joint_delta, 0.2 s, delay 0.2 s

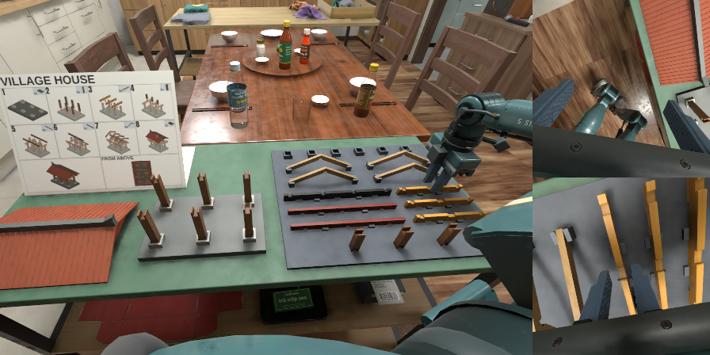R joints 80 91 -97 78 -86 73 -82, 337 -625 42, 0 0 -100, -93 37 0, 25. L joints 129 63 -112 107 -70 98 -103, 410 312 278, 1 1 -100, 58 -82 0, 110. Torso joints 315. Base. Head -26 43. Camera 104 -36 498, 66 -32 -68, -44 -90 0

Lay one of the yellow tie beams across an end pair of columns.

R478488485487511464496500 B500500500
